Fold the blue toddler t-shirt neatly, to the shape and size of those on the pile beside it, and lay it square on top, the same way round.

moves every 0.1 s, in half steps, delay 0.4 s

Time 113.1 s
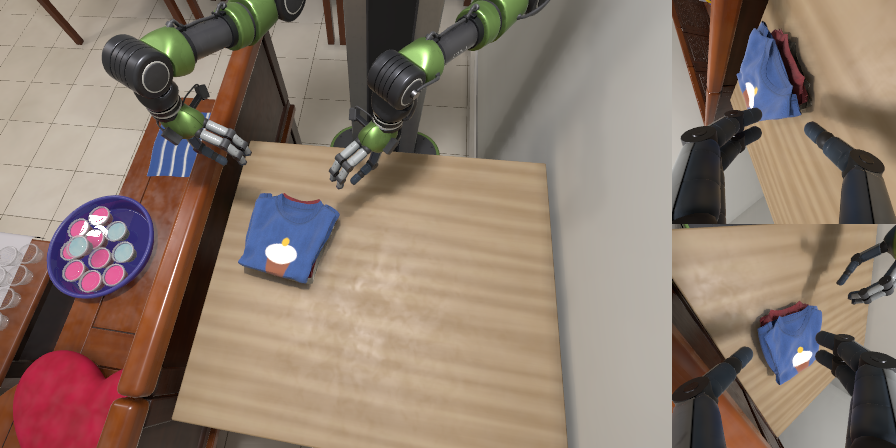C567 R432656352554582481577443472069t500456645i512542646m488542646e460621429 L491671345442566452551575542043t500530645i512469646m488469646e582619419

L486518509500468500500t500499500i500501500m500501500
L486518509500470500500t500495499i500504500m500505500
L488518507500470500500t500504501i500500501m500500501
L490518506500472500500t500502501i500501501
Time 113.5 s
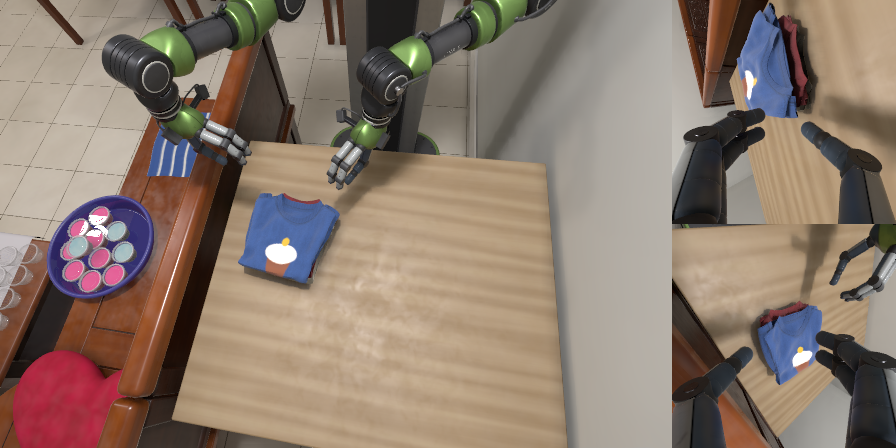C567 R432656352554582481577443472069t500456645i512542646m488542646e460621429 L489675347451564441540577550037t500526645i512472646m488473646e582620417

L490516504500474500500m500499500
L492514504500474500500i500499500
L492514502500476500500t500497499i500502499m500503499
L492512502500478500500t500499500i500502500m500502500
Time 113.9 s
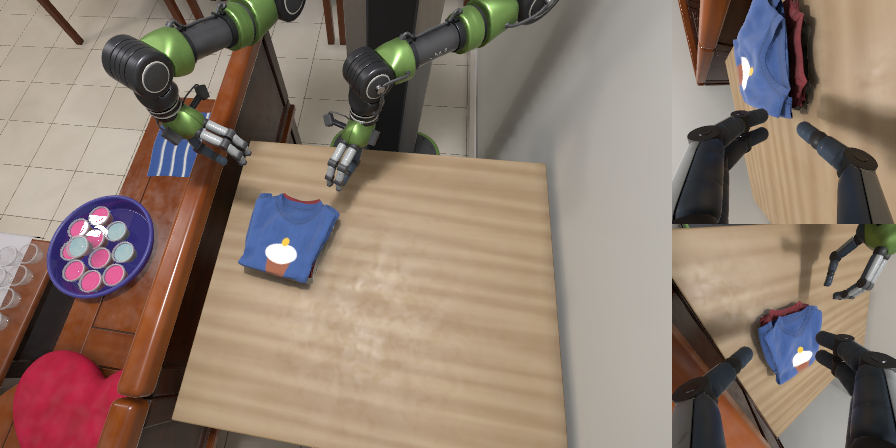C567 R432656352554582481577443472069t500456645i512542646m488542646e460621429 L487678348463564433531577556031t500524645i512475646m488476646e579620413

L494514502500480500500t500495499i500504499m500503499
L496512502500482500500t500490497i500508498m500507498
L498508502500486500500t500499500i500501500m500501500
Lt500504501i500498501m500498501
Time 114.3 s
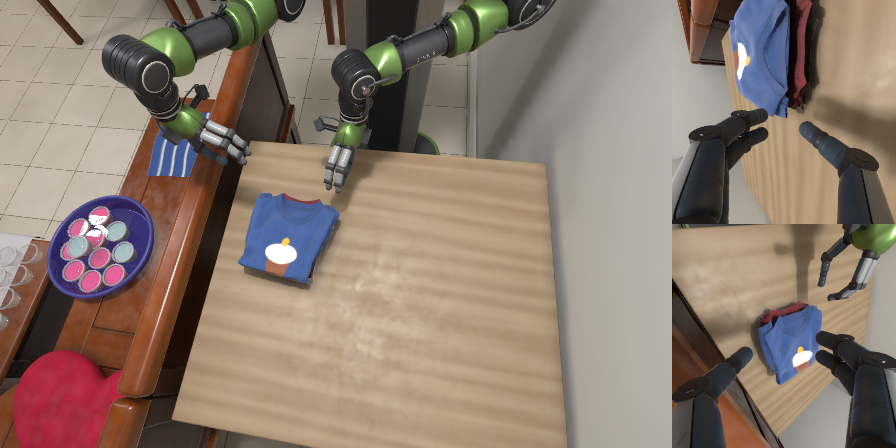C567 R432656352554582481577443472069t500456645i512542646m488542646e460621429 L486681348474564428522577560030t500524645i512476646m488477646e575621411

Lt500506502
hold
hold
L498502498
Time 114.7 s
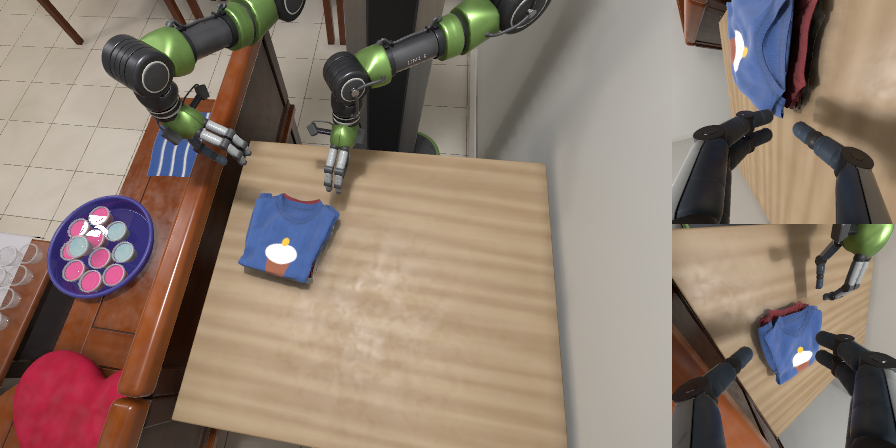C567 R432656352554582481577443472069t500456645i512542646m488542646e460621429 L485683348480564426516577562024t500521644i512479646m488479646e573621410

L496504496
L496508494
L494508494
L494510492
L494510490
